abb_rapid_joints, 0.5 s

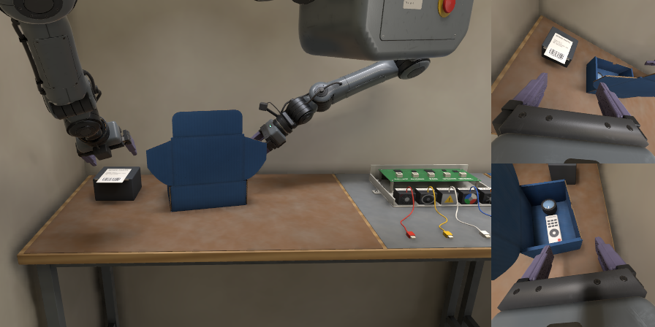R joints 44 41 -85 97 -15 -17 -136, 483 -37 128, 41 62 -67, 89 -43 15, 80. L joints 49 84 -93 104 -2 7 -96, 472 398 201, 63 -44 -64, -39 -89 23, 94. Torso joints 629. Base. Camera -525 666 522, 78 -53 -33, -56 -83 1
T_ROB_R: MoveAbsJ [43.7,41.1,-85.2,97.0,-14.7,-16.6,-135.7], vmax, fine, tool0;
T_ROB_R: g_MoveTo 80.4;
T_ROB_L: MoveAbsJ [49.4,84.3,-92.8,103.7,-1.9,6.8,-95.8], vmax, fine, tool0;
T_ROB_L: g_MoveTo 94.0;
Set_torso [628.9];
Set_base [0.0,0.0,0.0];

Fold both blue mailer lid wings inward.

T_ROB_R: MoveAbsJ [31.7,54.5,-87.6,111.0,0.0,-14.0,-140.8], vmax, fine, tool0;
T_ROB_L: MoveAbsJ [49.0,81.3,-92.7,101.4,-1.6,6.0,-95.7], vmax, fine, tool0;
Set_base [-0.2,-0.1,0.0];
